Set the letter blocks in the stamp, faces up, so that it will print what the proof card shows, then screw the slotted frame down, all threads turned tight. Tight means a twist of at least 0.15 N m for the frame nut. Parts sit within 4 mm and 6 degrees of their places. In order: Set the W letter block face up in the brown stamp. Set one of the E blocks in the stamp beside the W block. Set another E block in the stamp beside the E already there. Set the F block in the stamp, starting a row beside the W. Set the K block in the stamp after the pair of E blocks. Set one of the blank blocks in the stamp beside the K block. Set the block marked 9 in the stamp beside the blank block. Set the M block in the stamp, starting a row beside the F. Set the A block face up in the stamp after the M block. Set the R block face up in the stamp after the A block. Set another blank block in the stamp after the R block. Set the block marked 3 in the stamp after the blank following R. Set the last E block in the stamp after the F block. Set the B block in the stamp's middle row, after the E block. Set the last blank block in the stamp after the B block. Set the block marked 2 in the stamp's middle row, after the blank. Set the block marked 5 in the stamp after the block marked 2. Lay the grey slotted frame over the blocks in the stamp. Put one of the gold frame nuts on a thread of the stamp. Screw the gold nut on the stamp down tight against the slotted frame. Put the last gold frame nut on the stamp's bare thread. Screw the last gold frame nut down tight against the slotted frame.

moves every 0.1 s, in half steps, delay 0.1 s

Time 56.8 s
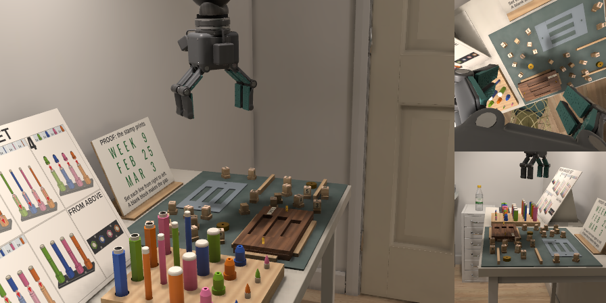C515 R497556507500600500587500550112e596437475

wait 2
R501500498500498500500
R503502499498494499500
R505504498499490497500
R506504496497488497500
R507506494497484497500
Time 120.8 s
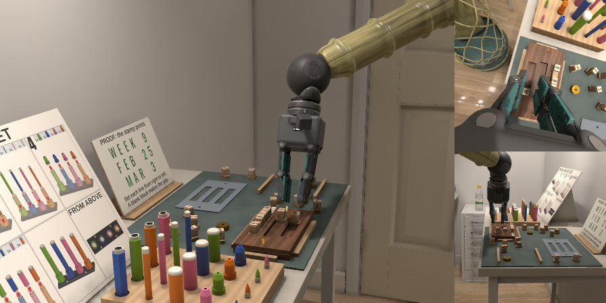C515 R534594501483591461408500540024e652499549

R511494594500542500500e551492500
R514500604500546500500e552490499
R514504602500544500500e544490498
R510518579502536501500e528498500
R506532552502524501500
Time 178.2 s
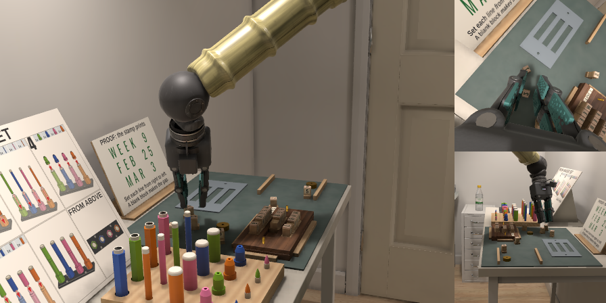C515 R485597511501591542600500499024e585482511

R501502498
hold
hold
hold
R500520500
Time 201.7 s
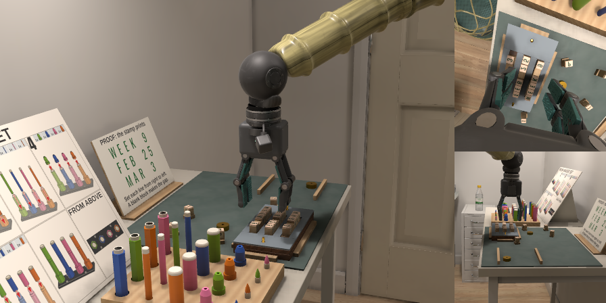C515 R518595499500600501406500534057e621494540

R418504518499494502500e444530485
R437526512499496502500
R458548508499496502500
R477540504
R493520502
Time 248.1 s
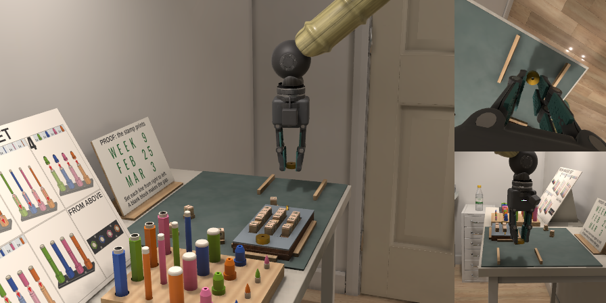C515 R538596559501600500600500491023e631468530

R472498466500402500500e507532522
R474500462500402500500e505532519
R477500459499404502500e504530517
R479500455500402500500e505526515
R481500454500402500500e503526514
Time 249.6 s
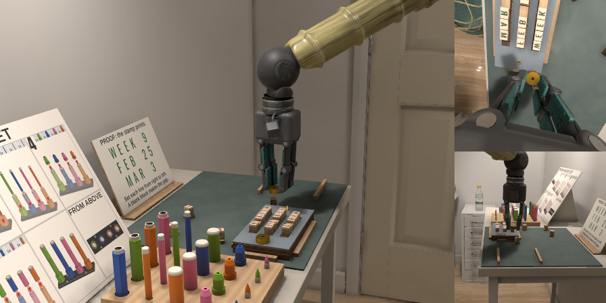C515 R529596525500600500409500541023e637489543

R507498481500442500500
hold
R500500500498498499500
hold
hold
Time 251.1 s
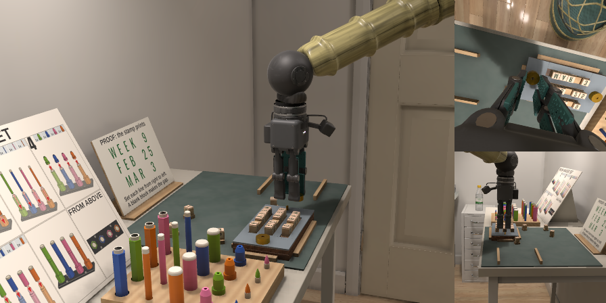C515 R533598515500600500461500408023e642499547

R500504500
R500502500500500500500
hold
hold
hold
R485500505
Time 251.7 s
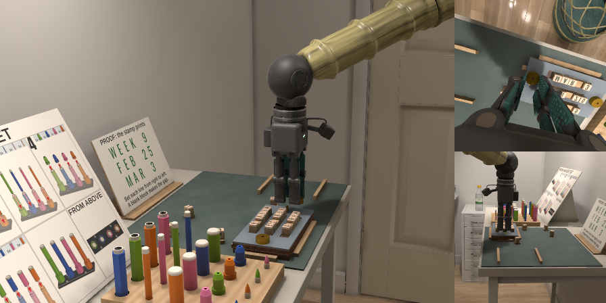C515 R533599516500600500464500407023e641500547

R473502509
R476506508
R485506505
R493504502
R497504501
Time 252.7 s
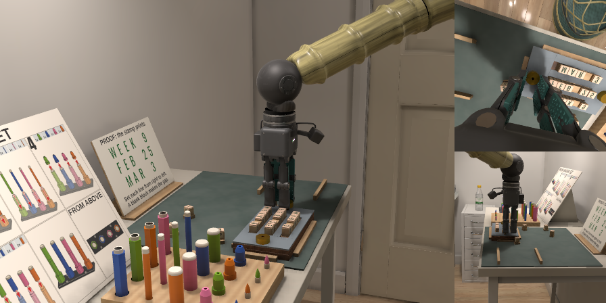C515 R528602517500600500464500407023e637502547

hold
hold
R501502498
R500504500500504500500e503508503
R501504503500526500500e503506503
R502502505500554500500
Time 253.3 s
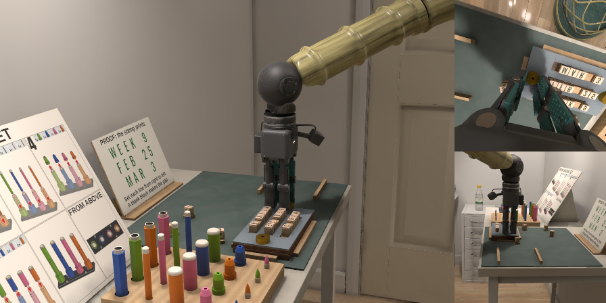C515 R528603517500600500463500407023e637503547

R506502507500578500500e501484496
R508502507500594500500e504482495
R512502509500600500500e505476493
R512502507500602500500e505476493
R514502503501602498500e503474493
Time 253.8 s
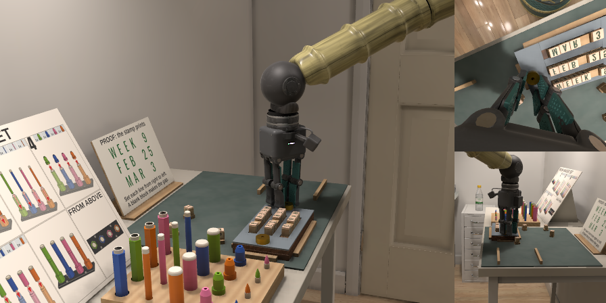C515 R530603519500600500410500457023e638498546

R513502501501602498500e501474492
R511502498501602498500e499472491
R512502496501604498500e495470490
R511502494501602498500e494468487
R510502491501602498500e491464484
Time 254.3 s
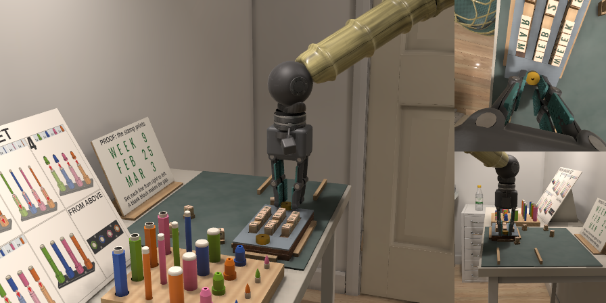C515 R534603519500600500414500550023e638491544

R508502490501604498500e488464482
R506502490501602498500e484464481
R502502488501602498500e480464479
R501502487500602500500e477462476
R499502487500602500500e474462473
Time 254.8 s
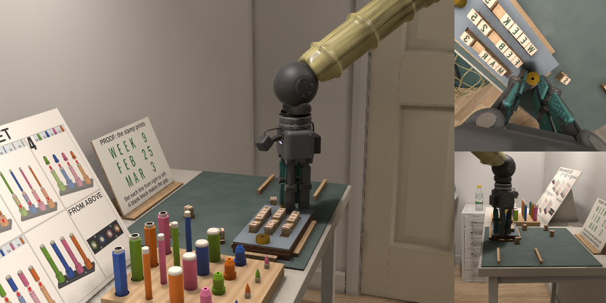C515 R536603516500600500492500600023e635481539

R496502488499598497500e470462471
R498502493499564497500e479476481
R499502497500524500500
R502502501500504500500
hold
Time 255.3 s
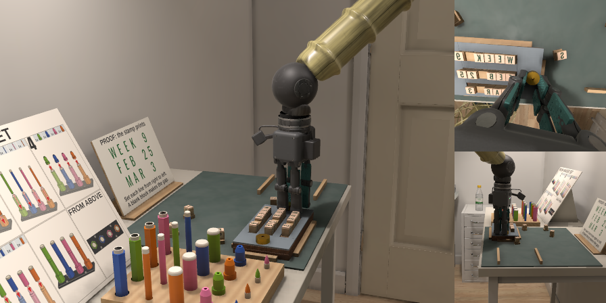C515 R535603514499600500556500583023e630474533

hold
R502500501501490498506
R503500503501476498500
R503500508500444500500e518526520
R503500510500412500500
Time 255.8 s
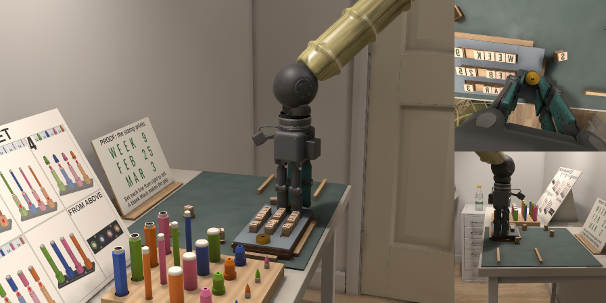C515 R535603514500600500549500587029e630474534

R501500513500400500500e526540527
R498500512500398500500e526544527
R495498513500398500500e520544525
R493500512500398500500e514538520
R492500510500398500500e511534517
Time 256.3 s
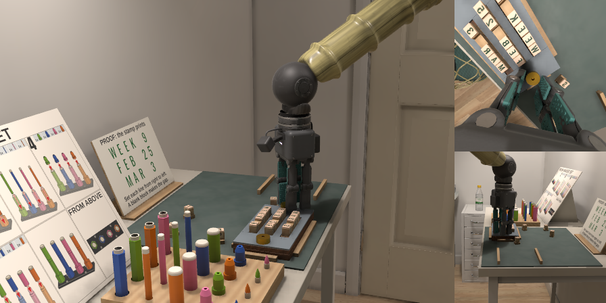C515 R535603518500600500462500592029e637485541

R491500507500398500500e508532514
R489500506500396500500e504530512
R487500506499398502500e502532511
R487500501499398502500e501528509
R486500497500398500500e497526507
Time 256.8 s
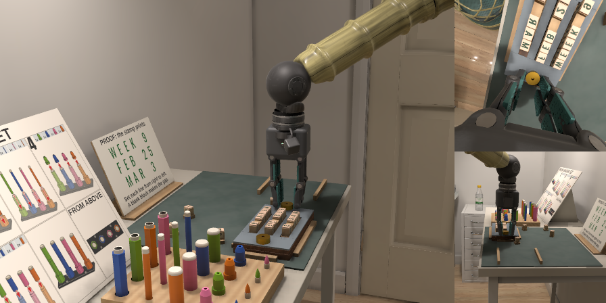C515 R533603520500600500402500521029e638494545

R487500495502398501500e495526507
R487500495500396500500e495524507
R490500494500398500500e496522505
R491500490499402502492e494522504
R495500492500440500500e499514504
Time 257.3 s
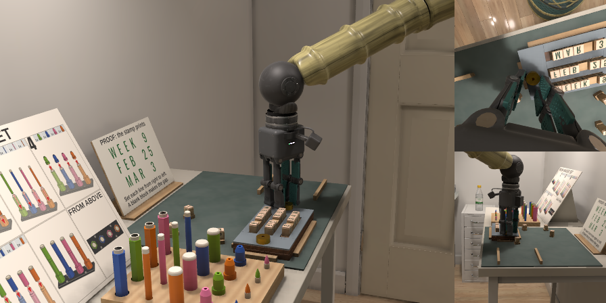C515 R529603519500600500428500431029e637501547

R499500497500486500500e500500500
R501500503500522500500
R503500503500548500500e503492499
R506500507500574500500
R510500508500596500500e506480496
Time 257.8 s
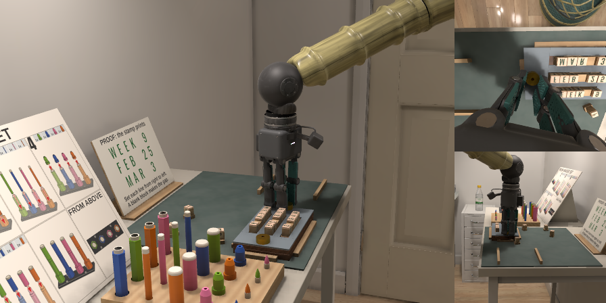C515 R529603518500600500434500425023e637501547

R512500507500604500500e507476494
R514500503500602500500e505476493
R513500501501600498500e503474493
R513500499501600498500e499474491
R512500496501602498500e499472491
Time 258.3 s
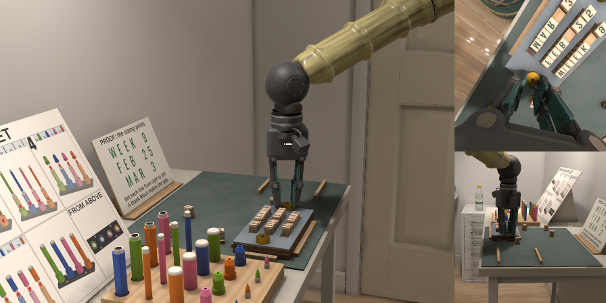C515 R532603520500600500400500509023e638495545

R511500494500600500500e496468488
R512500492501602498500e492466486
R508500490501602498500e489468485
R507500488501600498500e488466482
R505500487498600499500e483464478
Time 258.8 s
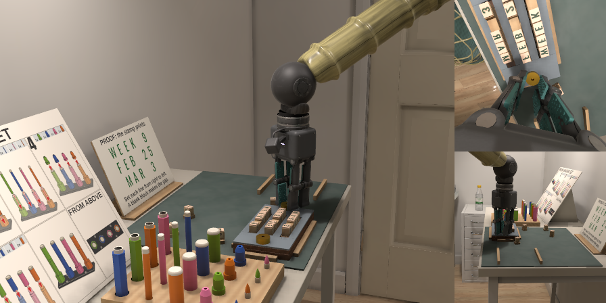C515 R535603518500600500451500587023e637487542

R503500486498602499500e479462477
R501500487501602498500e475462475
R496500488501602498500e470462473
R497500490500574500500e478472479
R500500496500534500500
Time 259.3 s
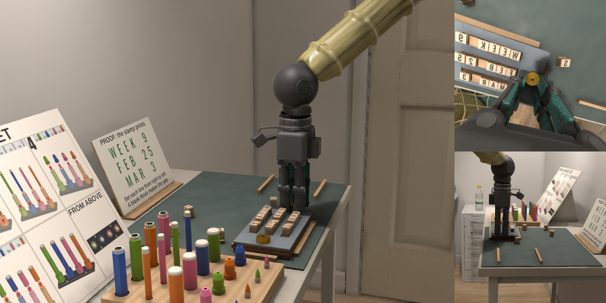C515 R535603514500600500543500590023e631476535

hold
hold
R502500501501490498506
R503500503500474500500
R502500507500442500500e518526520
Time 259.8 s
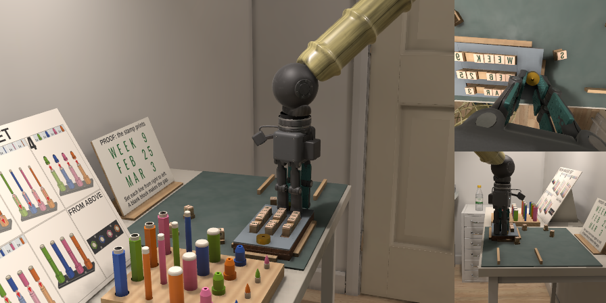C515 R535603514500600500554500584026e630474534

R502498511500414500500
R501500513500402500500e526540527
R499500513500398500500e524544526
R498500512500398500500e517540522
R493500512500398500500e512536518
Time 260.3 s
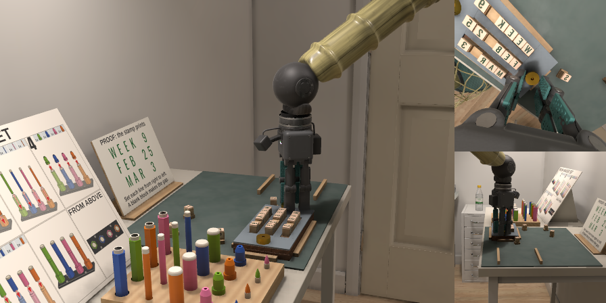C515 R536603517500600500481500598029e636484540

R490500509500398500500e509534516
R490500509500396500500e506532513
R489500506500398500500e504530512
R488500504499398502500e503528510
R487500501500398500500e501526509
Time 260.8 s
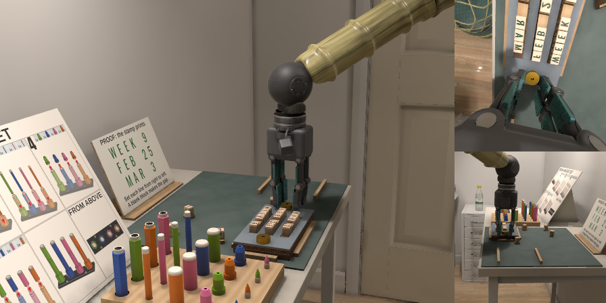C515 R533603520500600500408500539029e638493544

R485500499500398500500e497526507
R486500497500398500500e497526507
R488500493499398502500e497526507
R490500492499398502500e498522506
R491500490502404501492e496520505
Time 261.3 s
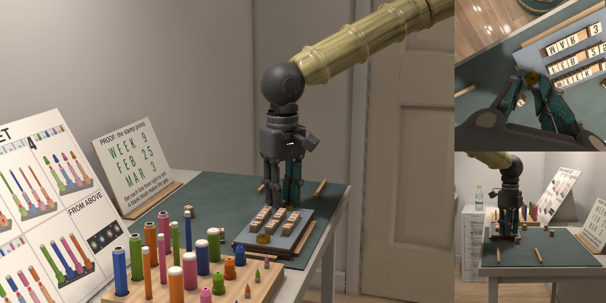C515 R530603519500600500416500446029e638500547

R494500493502440501500
R499500497500484500500
R501500503500522500500
R503500503500548500500
R507500505500572500500e505488498
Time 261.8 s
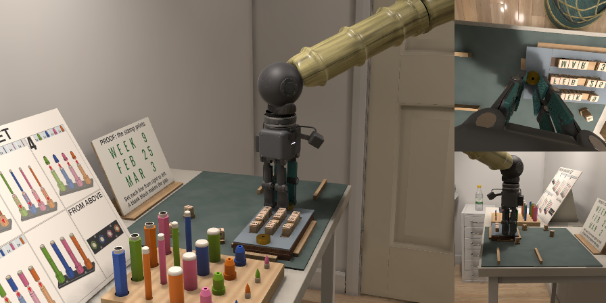C515 R529603518500600500442500419023e637502547

R510500506500592500500e508484497
R512500507500600500500e506482496
R513500505500602500500e504480495
R512500502500602500500e503474493
R513500499500600500500e500470489
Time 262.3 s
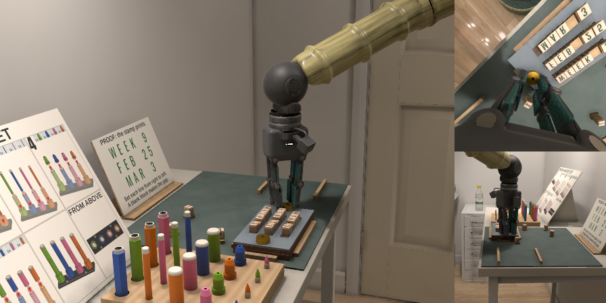C515 R532603520500600500401500488023e639497546

R512500496501600498500e498468489
R511500494499602497500e494470489
R510500491498602499500e494472489
R508500490500600500500e491468486
R509500488501602498500e486464482
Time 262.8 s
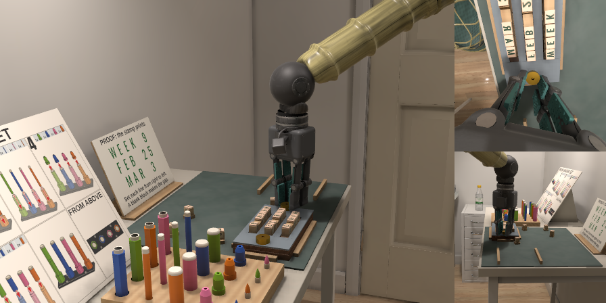C515 R535603519500600500433500574023e638489543

R505500487501602498500e482466480
R501500487501602498500e480466479
R499500487500600500500e477464476
R496502488500602500500e474460473
R497500490498578499500e476470478
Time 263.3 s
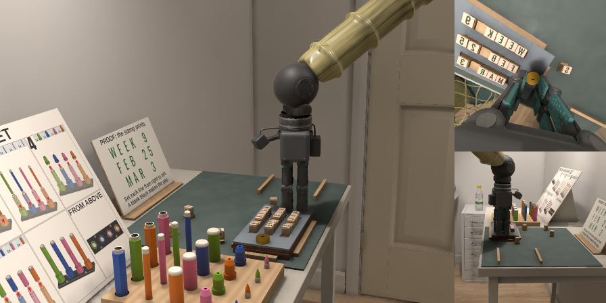C515 R536603515500600500523500597023e633479538

R500500496498538499500e489486489
R500500500500510500500
hold
hold
R501500503501490498506
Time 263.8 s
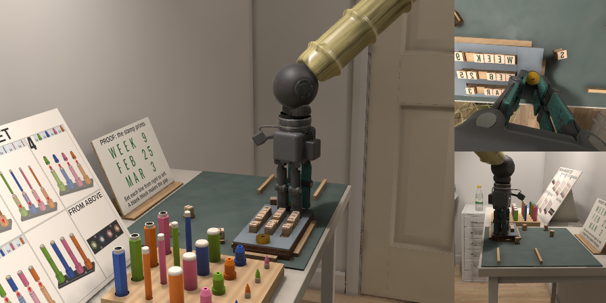C515 R535603514500600500556500583023e630475534

R503500503500474500500
R502500507500444500500e518526520
R502498511500414500500
R501500513500400500500e524540526
R499500513500398500500e523540524
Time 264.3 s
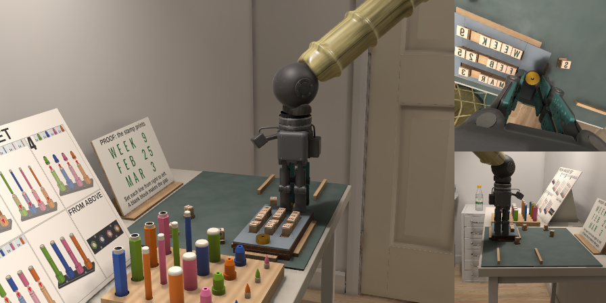C515 R536603515500600500519500598029e634480538

R496502511500398500500e518536520
R493500512500398500500e514536518
R492500510500398500500e511534517
R491500507499398502500e508532514
R489500506499398502500e505528510
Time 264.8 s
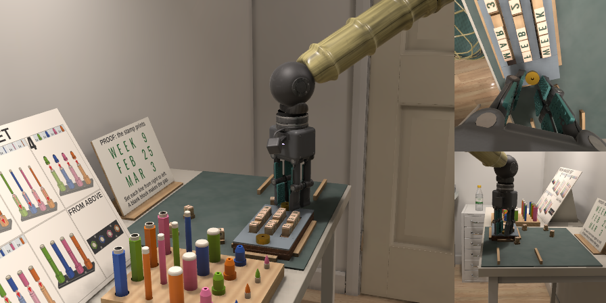C515 R535603519500600500430501571029e638490543

R485500505502398501500e500532511
R487500501502398501500e498530510
R486500497500396500500e497526507
R487500495500398500500e495526507
R487500495499398502500e496522505
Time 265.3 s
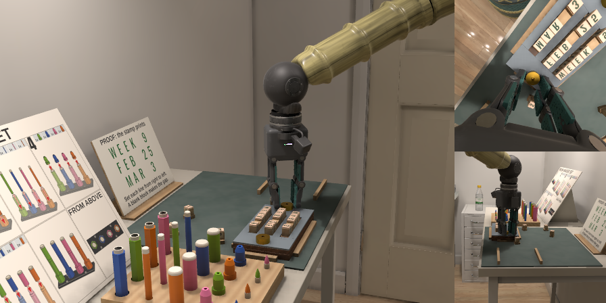C515 R531603520500600500402500482029e638498546

R490500494499398502500e494522504
R491500490500404500492e496520505
R494500493500440500500e497512503
R499500497500486500500e502502501
R502500501500522500500
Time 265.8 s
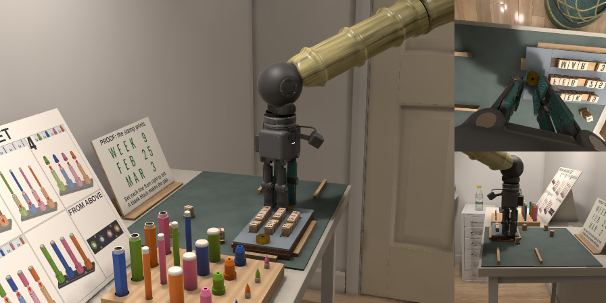C515 R529603518500600500447500415023e637503547

R505500504500546500500e503494499
R507500505500572500500
R510500506500592500500e504480495
R510500506500600500500e504480495
R511500504500602500500e504480495
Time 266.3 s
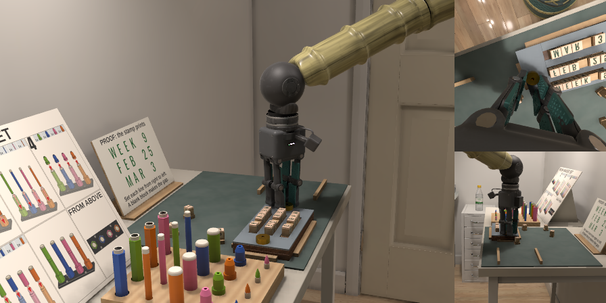C515 R530603519500600500413500452023e638500547

R513500501501602498500e503474493
R513500499501602498500e499472491
R514500497501602498500e499472491
R513500494501602498500e496468488
R510500491500600500500e492468486
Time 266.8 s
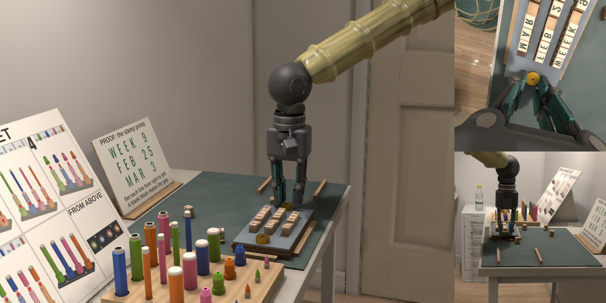C515 R534603519500600500410500545023e639493545

R508500490500600500500e491468486
R506500490501602498500e487466484
R504500489499602497500e484466481
R502500488498602499500e480466479
R501502487500602500500e477462476
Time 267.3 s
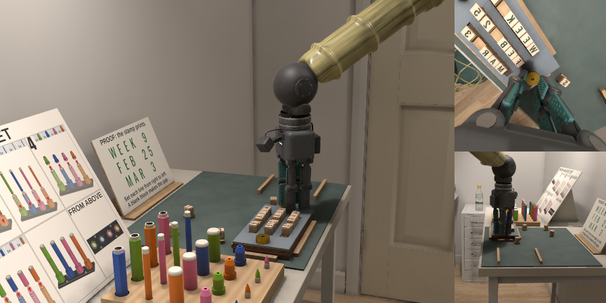C515 R536603517500600500485500599023e636484540

R497500486501602498500e471462474
R497500490501578498500e478472479
R500500496500538500500e489486489
hold
hold
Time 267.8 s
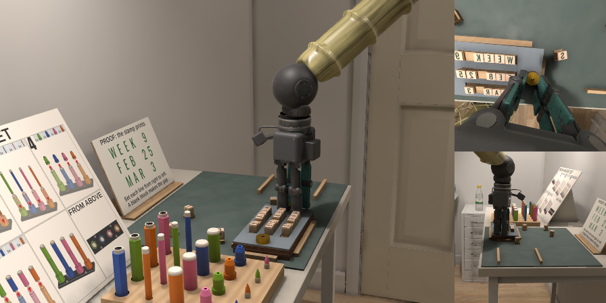C515 R535603514500600500556500583023e631476535

hold
R501500503500490500506
R501500503500474500500
R502500507500442500500e515524517
R502500511500414500500
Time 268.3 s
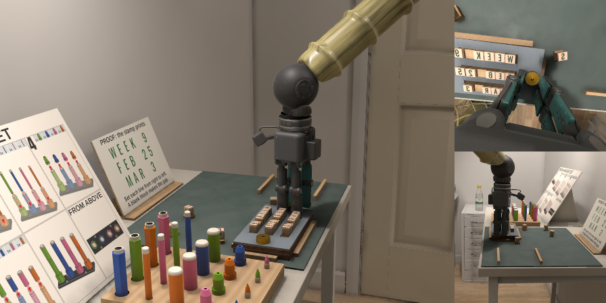C515 R535603514500600500549500587029e631477536

R501500513500400500500e525538525
R499498513500398500500e523542524
R496500511500398500500e517540522
R493500512500398500500e512536518
R492502510500398500500e509534516
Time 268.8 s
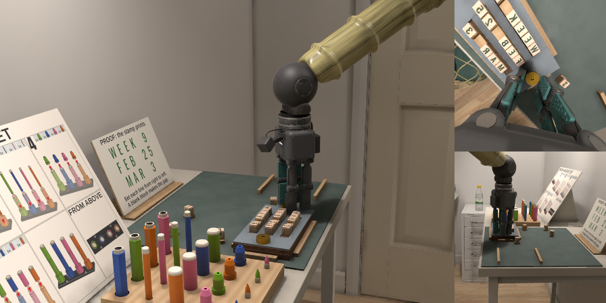C515 R535603517500600500462500593029e637487542

R491500507500398500500e506532513
R488500508502398501500e504532512
R487500506499398502500e501528509
R487500501499398502500e499526508
R486500497500398500500e497526507
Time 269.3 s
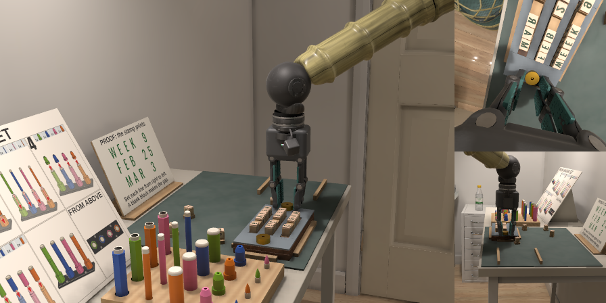C515 R533603520500600500402500521029e639495545

R487500495500398500500e495526507
R487500495500398500500e496522505
R490500492502396501500e496520505
R491500490499402502492e494520504
R494500493500440500500e497514503
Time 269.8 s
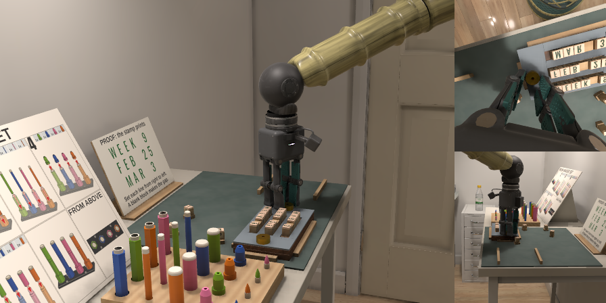C515 R529603519500600500428500431029e638502547

R499500497500486500500e502502501
R502500501500524500500
R503500503500548500500e501492498
R507500505500570500500
R510500508500592500500e506480496
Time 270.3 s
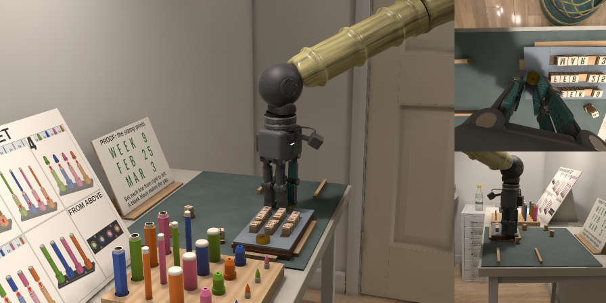C515 R529603518500600500434500425023e637502547

R512500507500600500500e506480496
R513500505500600500500e504480495
R513500501501600498500e503474493
R513500499501602498500e499474491
R512500496501602498500e499472491
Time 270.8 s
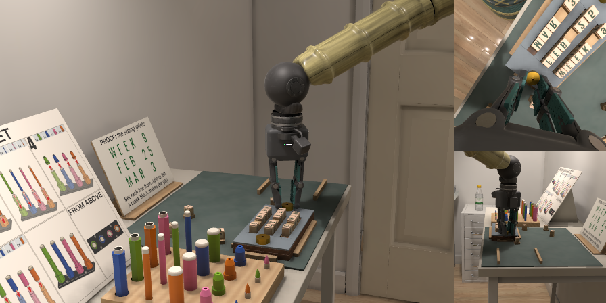C515 R532603520500600500400500507023e639497546

R511500494501602498500e495470490
R509500493500602500500e494468487
R508500490500602500500e491468486
R506500490501602498500e487468484
R504500489499600497500e484464481
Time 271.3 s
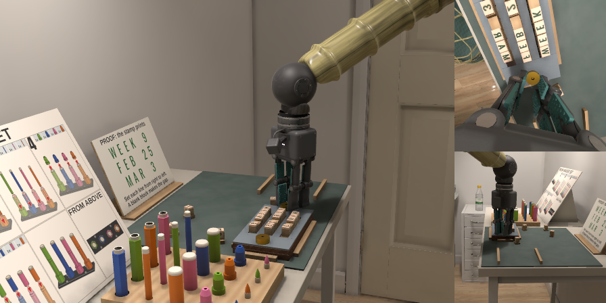C515 R535603518499600500449500586023e638488543

R502500488498600499500e480466479
R499500487500602500500e478466479
R497500486501602498500e473464475
R497500490501578498500e478472479
R500500496500538500500e491486490
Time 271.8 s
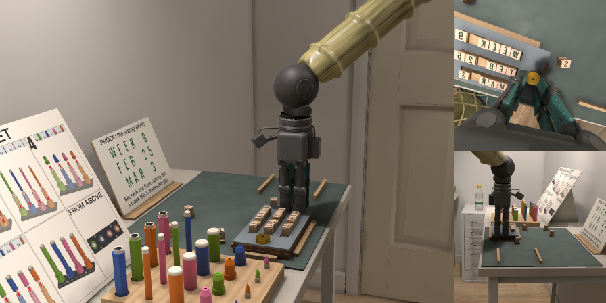C515 R535603514500600500542500591023e632479537

hold
hold
hold
R502500501500490500506
R503500503500474500500
